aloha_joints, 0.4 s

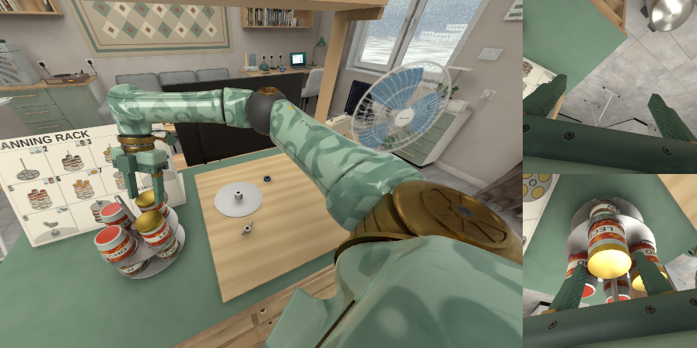R joints 109 29 -95 72 147 -102 -42, 583 -133 163, -14 31 -94, -91 -42 0, 65. L joints 91 64 -36 127 154 -153 120, 443 315 309, 43 -1 -90, -1 100 -1, 110. Torso joints 244. Base. Head -52 39. Camera 160 -67 489, 48 -61 -63, -78 -62 0
[1.580, 1.115, -0.631, 2.211, 2.680, -2.669, 2.096, 1.00, 1.905, 0.508, -1.663, 1.249, 2.568, -1.779, -0.732, 0.59, 0.244, 0.000, 0.000, 0.000, -0.902, 0.681]

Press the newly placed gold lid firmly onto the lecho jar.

[1.578, 1.115, -0.630, 2.211, 2.679, -2.669, 2.096, 1.00, 1.901, 0.509, -1.662, 1.252, 2.564, -1.776, -0.732, 0.38, 0.244, 0.000, 0.000, 0.000, -0.901, 0.681]
